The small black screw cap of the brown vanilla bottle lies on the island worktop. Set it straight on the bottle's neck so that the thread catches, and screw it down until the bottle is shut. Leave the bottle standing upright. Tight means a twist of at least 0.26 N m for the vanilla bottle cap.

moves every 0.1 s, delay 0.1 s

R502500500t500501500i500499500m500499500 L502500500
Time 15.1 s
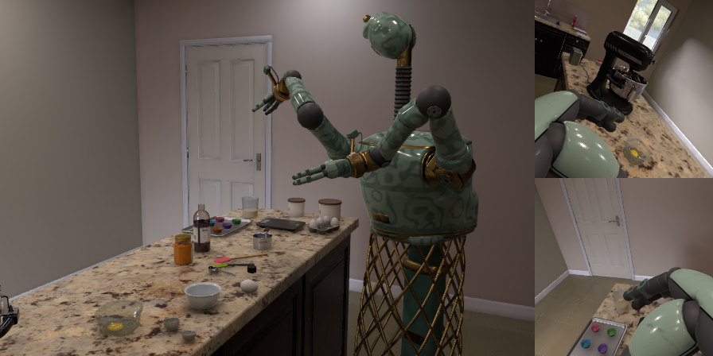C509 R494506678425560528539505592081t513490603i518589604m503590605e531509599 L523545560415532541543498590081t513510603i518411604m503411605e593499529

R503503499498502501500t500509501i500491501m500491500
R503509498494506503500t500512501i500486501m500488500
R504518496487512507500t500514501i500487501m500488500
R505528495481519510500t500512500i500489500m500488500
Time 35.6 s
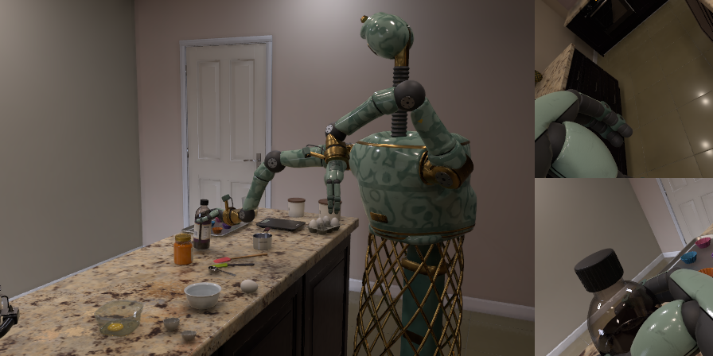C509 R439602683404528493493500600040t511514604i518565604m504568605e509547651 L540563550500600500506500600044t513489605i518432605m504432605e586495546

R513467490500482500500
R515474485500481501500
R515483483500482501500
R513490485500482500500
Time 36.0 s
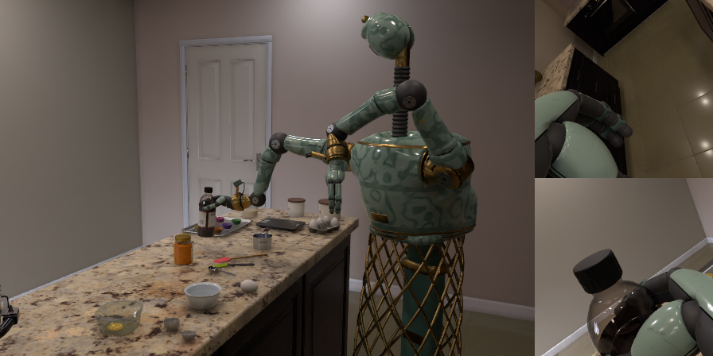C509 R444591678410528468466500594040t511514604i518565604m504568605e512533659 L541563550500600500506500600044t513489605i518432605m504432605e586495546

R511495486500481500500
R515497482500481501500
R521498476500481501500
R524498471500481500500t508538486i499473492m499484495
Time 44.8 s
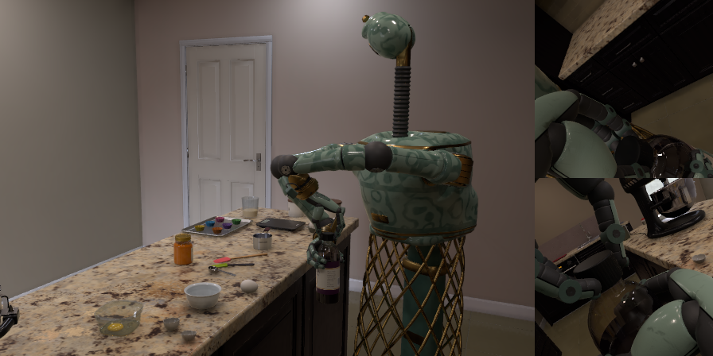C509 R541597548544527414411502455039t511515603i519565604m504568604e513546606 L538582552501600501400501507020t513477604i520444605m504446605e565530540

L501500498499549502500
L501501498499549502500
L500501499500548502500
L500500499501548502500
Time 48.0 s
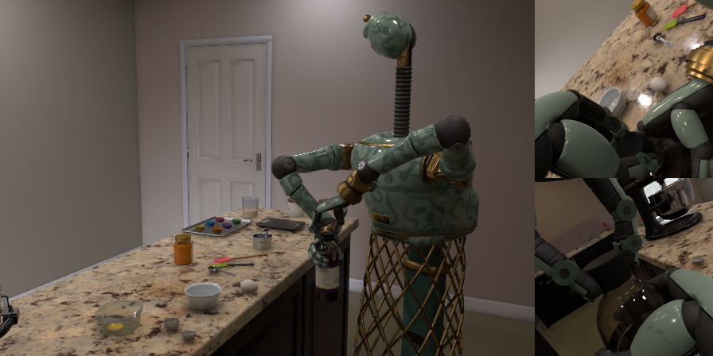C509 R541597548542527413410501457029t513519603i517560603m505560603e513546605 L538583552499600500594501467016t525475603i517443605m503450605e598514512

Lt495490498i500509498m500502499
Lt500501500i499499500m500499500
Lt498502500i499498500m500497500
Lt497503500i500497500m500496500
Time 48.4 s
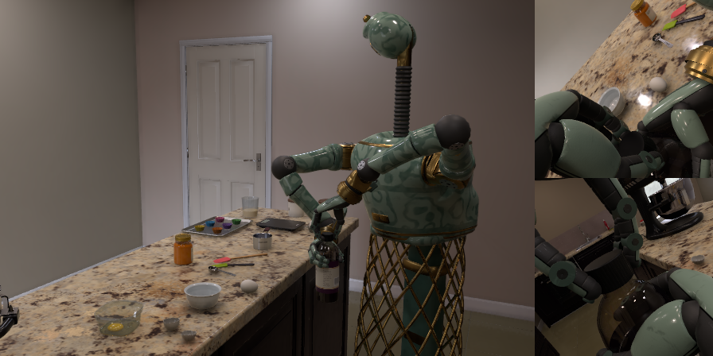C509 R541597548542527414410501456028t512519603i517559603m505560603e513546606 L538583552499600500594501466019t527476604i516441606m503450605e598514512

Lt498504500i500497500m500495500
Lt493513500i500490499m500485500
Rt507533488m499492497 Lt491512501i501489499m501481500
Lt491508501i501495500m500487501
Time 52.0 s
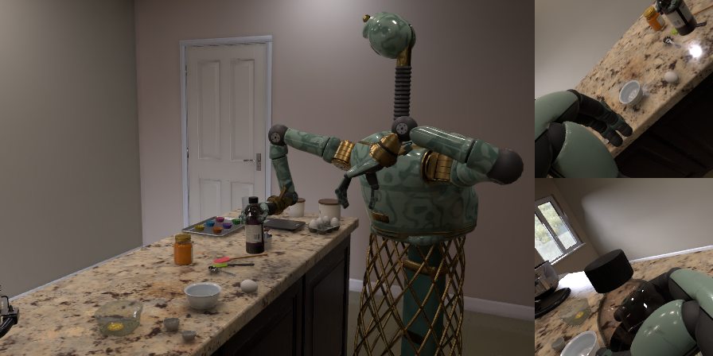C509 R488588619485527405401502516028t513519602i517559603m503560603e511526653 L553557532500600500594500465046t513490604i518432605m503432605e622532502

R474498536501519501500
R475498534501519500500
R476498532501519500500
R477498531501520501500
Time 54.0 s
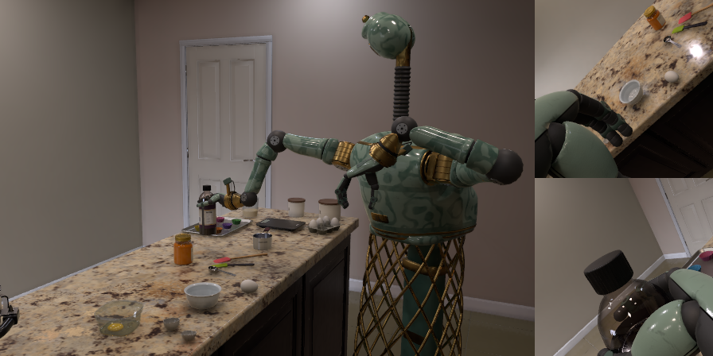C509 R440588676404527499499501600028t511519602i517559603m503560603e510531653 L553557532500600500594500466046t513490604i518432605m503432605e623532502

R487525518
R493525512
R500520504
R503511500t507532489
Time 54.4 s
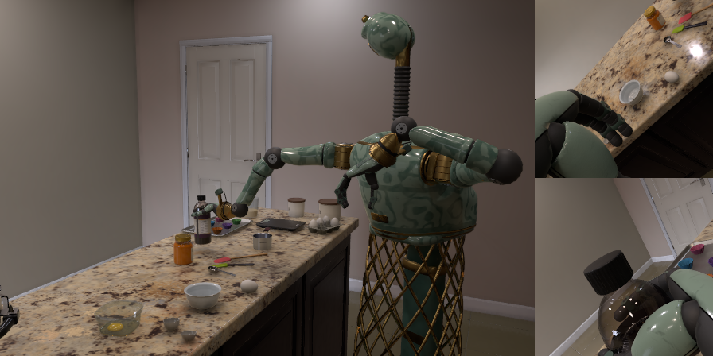C509 R435599683404528504504501600028t511519602i517559603m503560603e508544650 L553557532500600500594500465046t513490604i518432605m503432605e623532502

R504504499
hold
hold
hold
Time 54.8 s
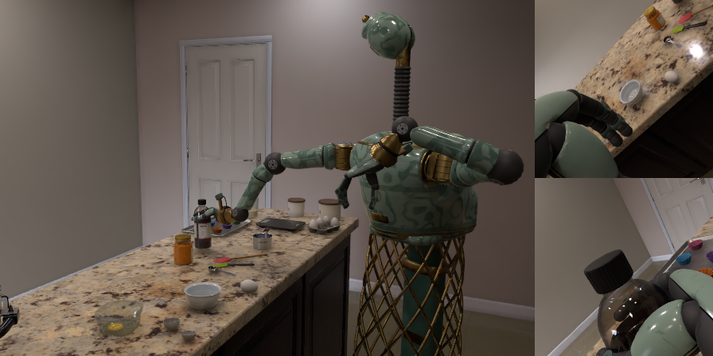C509 R435602682404528504504501600028t512519602i517559603m503560603e508548649 L553557532500600500594500466046t513490604i518432605m503432605e623532502

hold
hold
hold
R504496499
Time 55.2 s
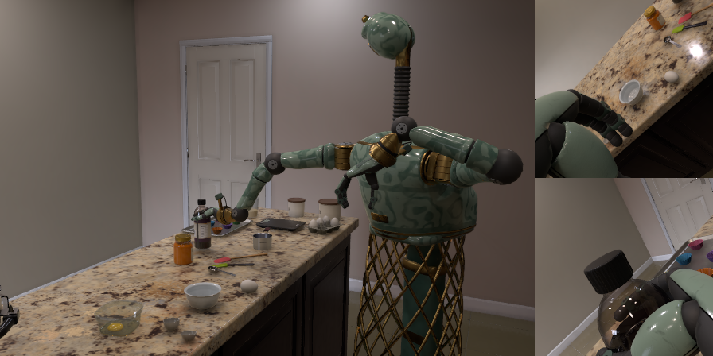C509 R435602683404528504504501600028t512519602i517559603m503560603e508548649 L553557532500600500594500466046t513490604i518432605m503432605e623532502

hold
hold
hold
R503500499
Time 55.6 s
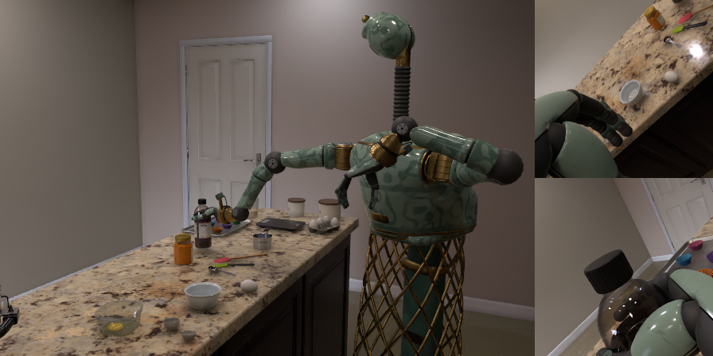C509 R436602682404528504504501600028t512519602i517559603m503560603e508548649 L553557532500600500594500466046t513490604i518432605m503432605e623532502

R503502499
R503504500499500500500
R503506500
R503505500499500500500
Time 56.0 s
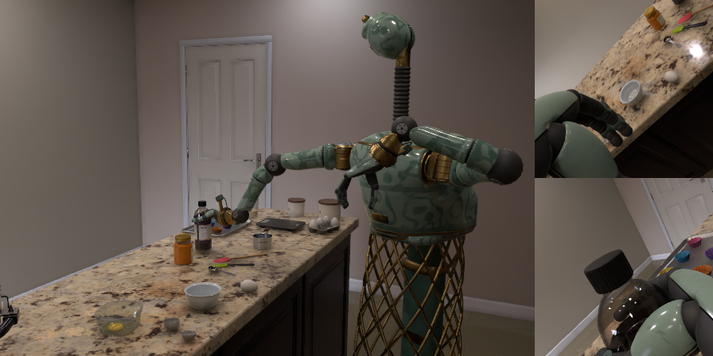C509 R436604682404528504504502600028t512519602i517559603m503560603e508550649 L553557532500600500594500466046t513490604i518432605m503432605e623532502

R503503499
hold
R503499500
R503498500
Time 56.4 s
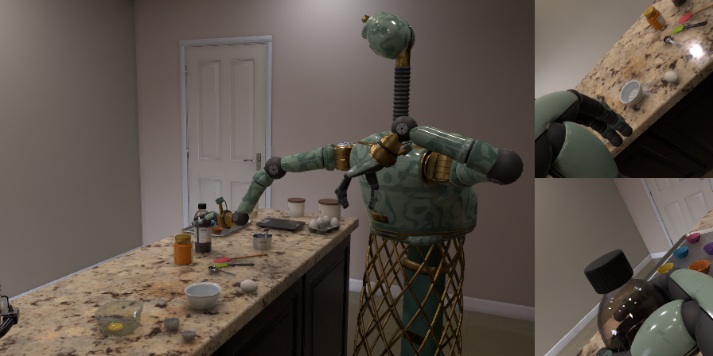C509 R436606682404528503504502600028t512519602i517559603m503560603e508552648 L553557532500600500594500466046t513490604i518432605m503432605e623532502

hold
R502499500t504525493i500485497m500495498
Rt502509498i500495499m500498499
Rt500499500i500501500m500501500
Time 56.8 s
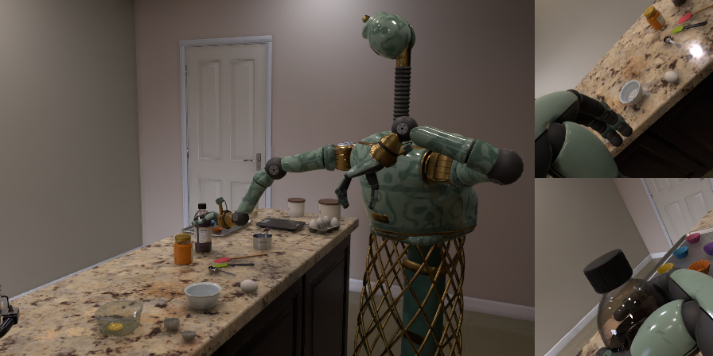C509 R436606682404528503504502600029t513519603i517560603m503560603e508552648 L553557532500600500594500466046t513490604i518432605m503432605e623532502

Rt500499500i500502500m500502500
Rt500499500i500502500m500503500
Rt500499500i500503500m500504500
Rt500488501i500513501m500513501
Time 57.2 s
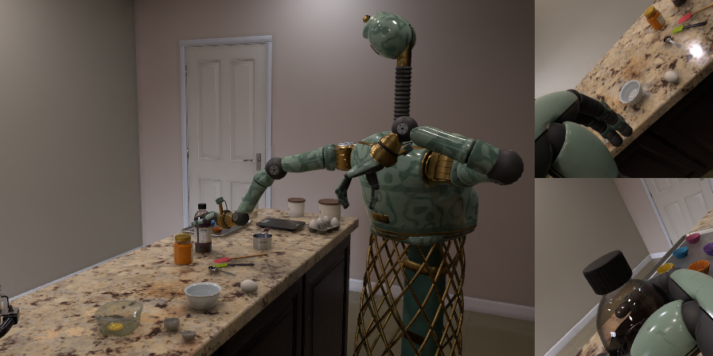C509 R436606682404528503504502600037t512514603i517564603m503563603e508553648 L553557532500600500594500466046t513490604i518432605m503432605e622532502

Rt501477501i500525501m500521502
Rt502472497i500523499m500522501
Rt502477494i500511499
Rt501486494m500507500
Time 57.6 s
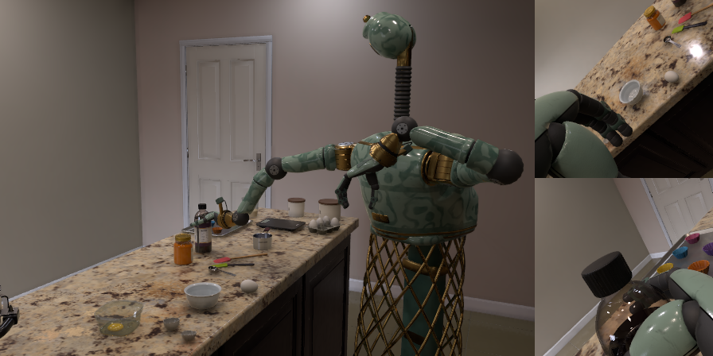C509 R436606682404528503504502600081t513488603i517588604m503585605e509553648 L553557532500600500594500466046t513490604i518432605m503432605e622532502

Rt502494496
Rt502500499
Rt501504502
Rt498508504i501500500
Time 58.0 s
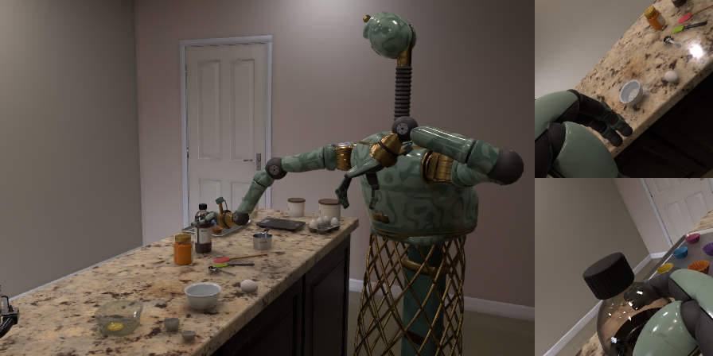C509 R436606682404528503504502600081t516480598i517589604m503590605e508552648 L553557532500600500594500466046t513490604i518432605m503432605e622532502

Rt499509504
Rt499509503
Rt502507502
Rt502506502
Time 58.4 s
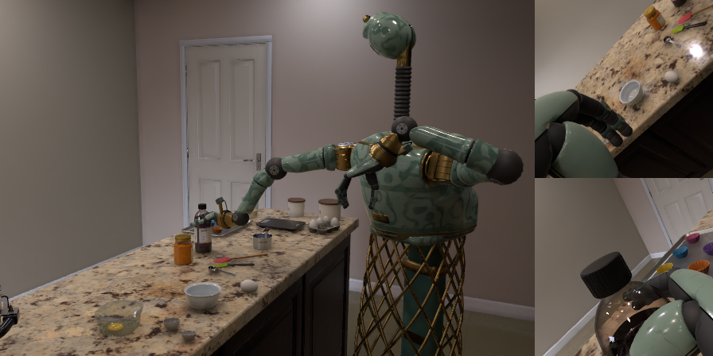C509 R436606682404528503504502600081t515490603i518588605m503590605e509553648 L553557532500600500594500465046t513490604i518432605m503432605e622532502

Rt500505502
Rt499505501
Rt498503500
hold
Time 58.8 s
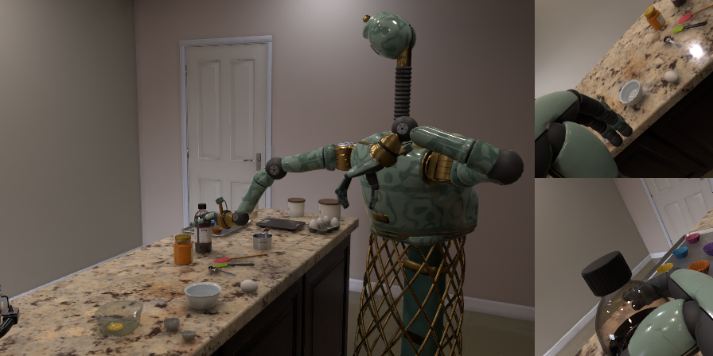C509 R436606682404528503504502600080t515496604i518588605m503590605e508553648 L553557532500600500594500466046t513490604i518432605m503432605e622532502

Rt499500499
Rt499499499
Rt499497499
Rt500498500
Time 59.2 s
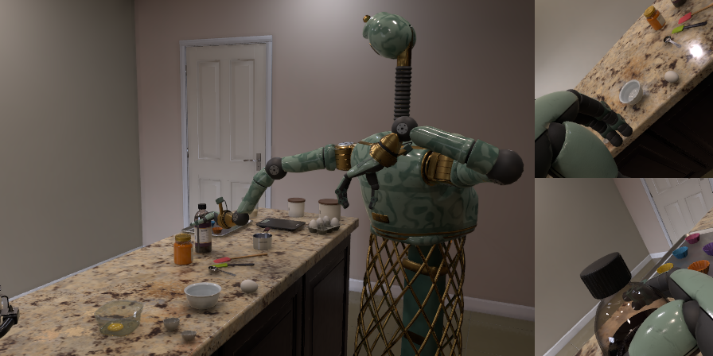C509 R436606682404528503504502600080t514496603i518588605m503590605e508553648 L553557532500600500594500466046t513490604i518432605m503432605e622532502

Rt500499500
hold
hold
hold
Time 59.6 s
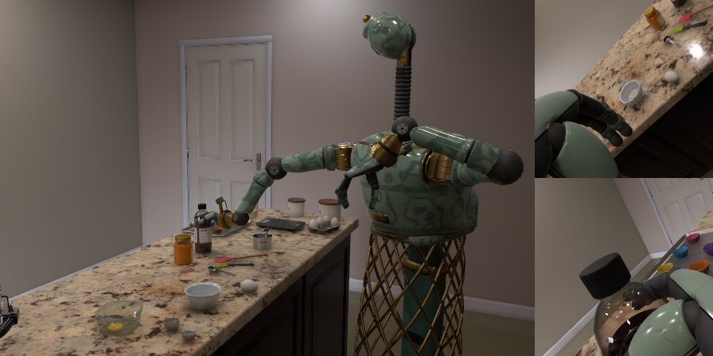C509 R436606682404528503504502600081t514494603i518588605m503590605e508553648 L553557532500600500594500466046t513490604i518432605m503432605e622532502

hold
hold
hold
hold
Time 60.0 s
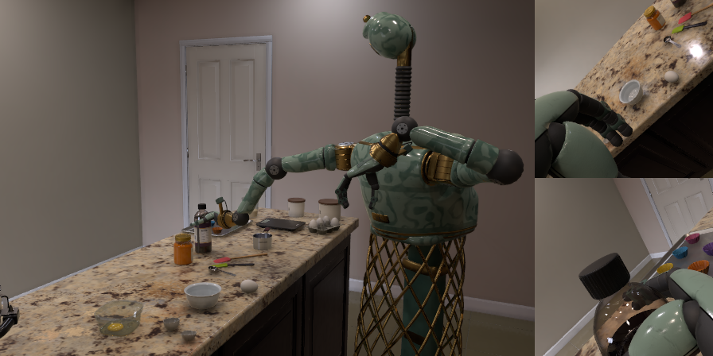C509 R436606682404528503504502600081t514494603i518588605m503590605e508553648 L553557532500600500594500466046t513490604i518432605m503432605e622532502

hold
hold
hold
hold
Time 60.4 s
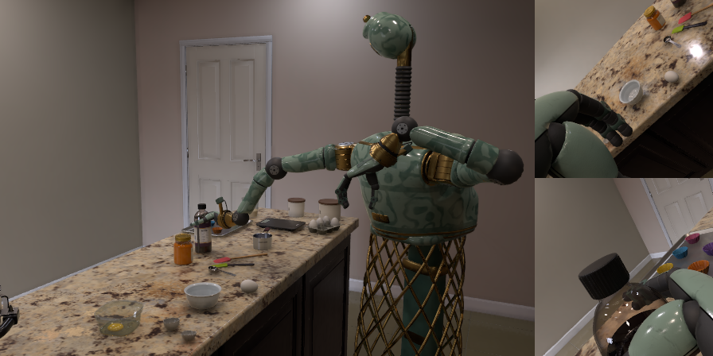C509 R436606682404528503504502600081t514494603i518588605m503590605e508553648 L553557532500600500594500466046t513490604i518432605m503432605e622532502

hold
hold
hold
hold
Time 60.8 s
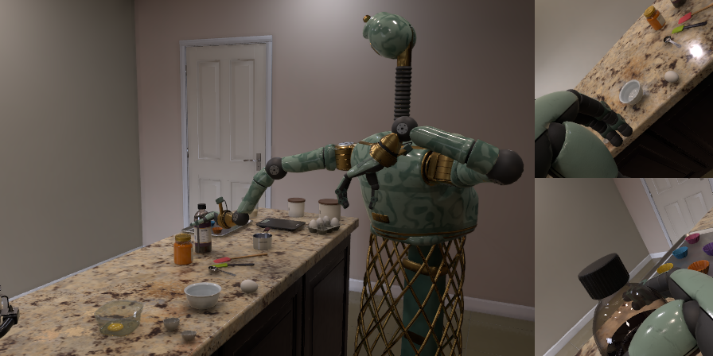C509 R436606682404528503504502600081t514494603i518588605m503590605e508553648 L553557532500600500594500466046t513490604i518432605m503432605e622532502

hold
hold
hold
hold
hold
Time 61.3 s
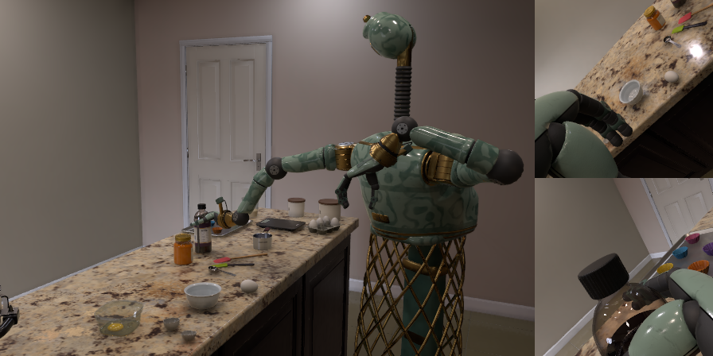C509 R436606682404528503504502600081t514494603i518588605m503590605e508553648 L553557532500600500594500466046t513490604i518432605m503432605e622532502

hold
hold
hold
hold
hold
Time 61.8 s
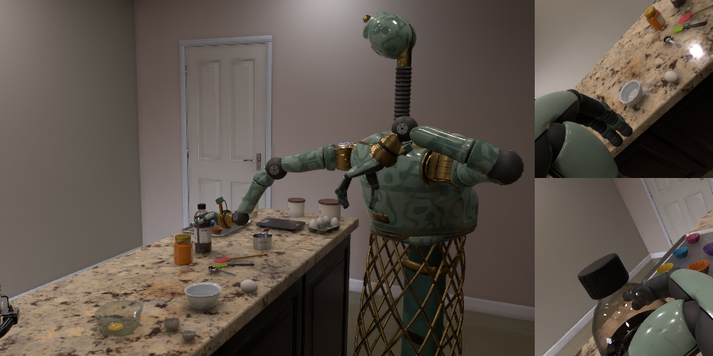C509 R436606682404528503504502600081t514494603i518588605m503590605e508553648 L553557532500600500594500466046t513490604i518432605m503432605e622532502

hold
R501499500
hold
hold
hold
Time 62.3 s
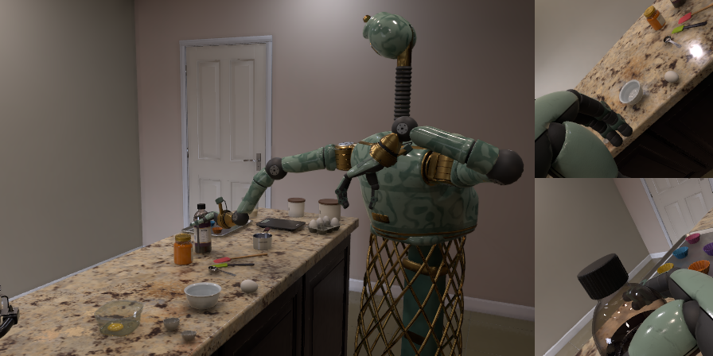C509 R436606682404528503504502600081t514494603i518588605m503590605e509553648 L553557532500600500594500466046t513490604i518432605m503432605e622532502

hold
R503499499
R505499498
R511497498
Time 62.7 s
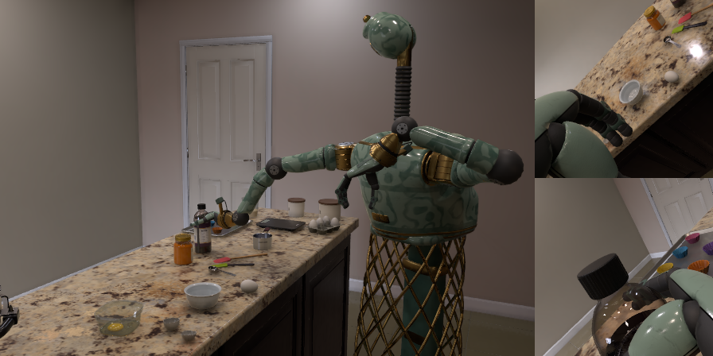C509 R436606682404528503504502600081t514494603i518588605m503590605e508553648 L553557532500600500594500466046t513490604i518432605m503432605e622532502

R517494498
R525488499500500501500
R532481500t499499501
R534474500t499497501
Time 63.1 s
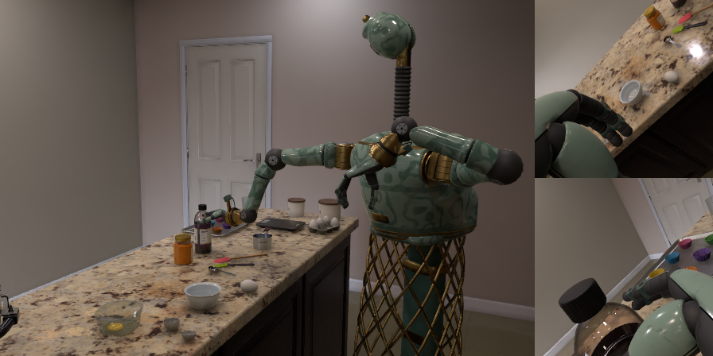C509 R444602681404528503504502600081t514494603i518588605m503590605e508545651 L553557532500600500594500465046t513490604i518432605m503432605e622532502

R532471500t499496500e507465511
R525476501
R515484501
R507492500
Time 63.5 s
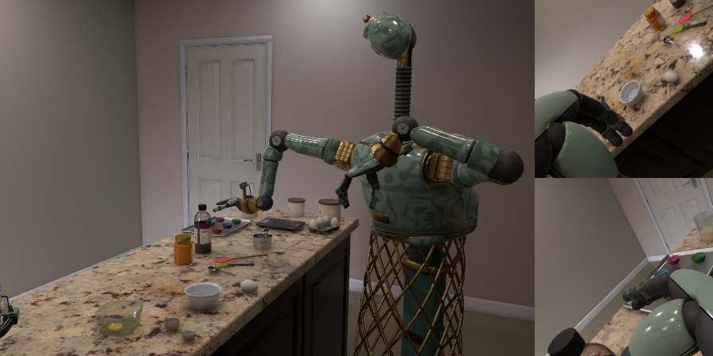C509 R456592682404528503504503600081t513490603i518588605m503590605e511531656 L553557532500600500594500466046t513490604i518432605m503432605e622532502

hold
hold
hold
hold
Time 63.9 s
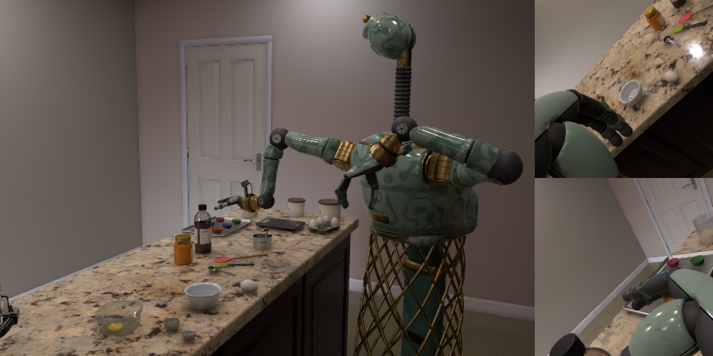C509 R457591682404528503504502600081t513490603i518588605m503590605e512529656 L553558532500600500594500465046t513490604i518432605m503432605e622532502

hold
hold
hold
hold
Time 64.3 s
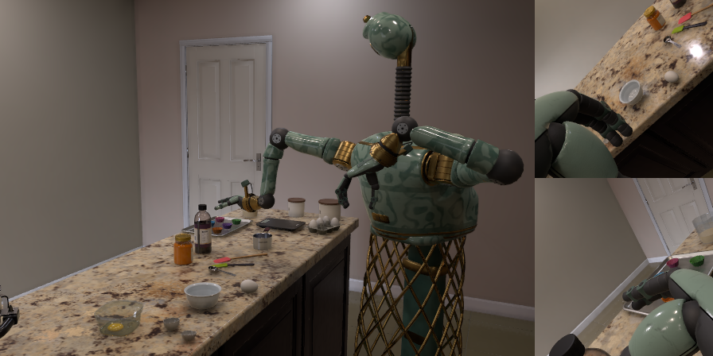C509 R457591682404528503504502600081t513490603i518588605m503590605e512529656 L553557532500600500594500466046t513490604i518432605m503432605e622532502

hold
hold
hold
hold
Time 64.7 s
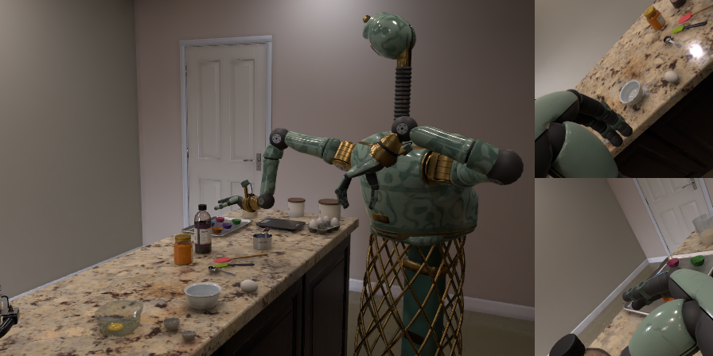C509 R457591682404528503504502600081t513490603i518588605m503590605e512529656 L553557532500600500594500466046t513490604i518432605m503432605e622532502

hold
hold
hold
hold
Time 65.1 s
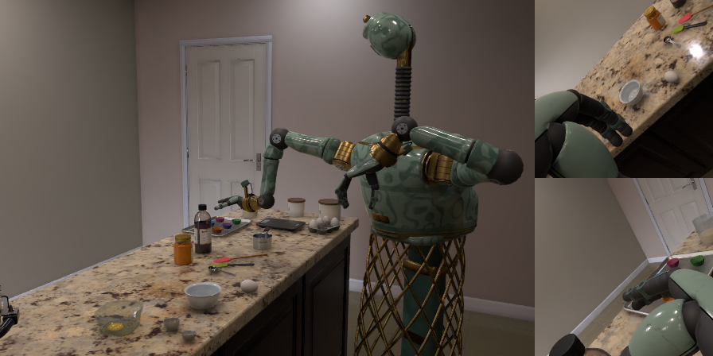C509 R457591682404528503504502600081t513490603i518588605m503590605e512529656 L553557532500600500594500466046t513490604i518432605m503432605e622532502

done
